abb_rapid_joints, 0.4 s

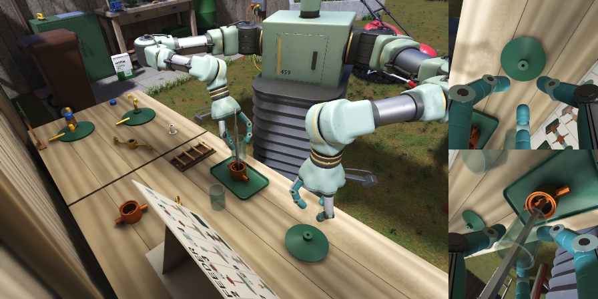R joints 93 51 -97 139 -124 72 69, 389 -110 156, 21 41 -89, -97 0 -22, 46, tips 0 -32 146, 23 14 146, -29 16 146. L joints 97 32 -99 87 -116 104 56, 553 180 158, -1 1 -100, 82 58 -1, 39, tips 0 27 147, 23 -13 146, -24 -14 146. Torso joints 395. Base. Camera 1000 211 663, -68 -41 -61, -47 88 -7
T_ROB_R: MoveAbsJ [93.4,50.9,-96.8,138.6,-124.4,71.9,68.7], vmax, fine, tool0;
T_ROB_R: g_MoveTo 45.8;
T_ROB_R: Set_thumb [0.0,-32.3,146.3];
T_ROB_R: Set_index [23.2,13.7,145.8];
T_ROB_R: Set_middle [-29.2,16.4,146.1];
T_ROB_L: MoveAbsJ [97.4,31.9,-99.0,86.7,-116.0,104.1,56.4], vmax, fine, tool0;
T_ROB_L: g_MoveTo 38.7;
T_ROB_L: Set_thumb [0.0,27.5,146.5];
T_ROB_L: Set_index [23.5,-13.4,146.3];
T_ROB_L: Set_middle [-23.6,-14.1,146.2];
Set_torso [394.7];
Set_base [0.0,0.0,0.0];

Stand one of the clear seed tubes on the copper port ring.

T_ROB_R: MoveAbsJ [90.0,50.8,-98.2,138.4,-128.9,70.8,69.7], vmax, fine, tool0;
T_ROB_R: g_MoveTo 31.2;
T_ROB_R: Set_thumb [0.0,-19.4,142.4];
T_ROB_R: Set_index [11.2,4.7,140.8];
T_ROB_R: Set_middle [-14.2,4.4,140.1];
T_ROB_L: g_MoveTo 38.9;
T_ROB_L: Set_thumb [0.0,27.1,146.2];
T_ROB_L: Set_index [23.8,-13.7,146.4];
T_ROB_L: Set_middle [-23.9,-14.3,146.3];
Set_base [-0.1,-0.1,0.0];
